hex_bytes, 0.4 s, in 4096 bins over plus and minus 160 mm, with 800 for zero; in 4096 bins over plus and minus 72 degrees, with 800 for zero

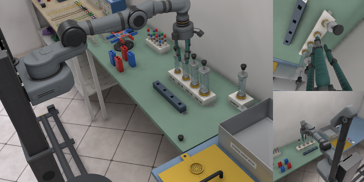R 134 898 1406, 1 100 1, -25 0 97, 38. Base. Camera 1069, -8 60 79, 99 13 0

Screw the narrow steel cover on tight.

8008008007FE7F68039CF800800800
